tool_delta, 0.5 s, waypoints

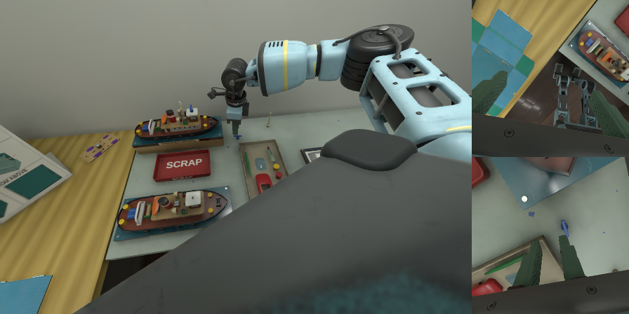R 0 437 449, 0 100 -1, 12 0 99, 24. L -408 118 16, 0 100 0, 84 0 54, 110. Base. Head -32 54. Camera 520, 0 81 58, 100 0 0

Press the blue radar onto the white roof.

R494525538500500490500 L500500500
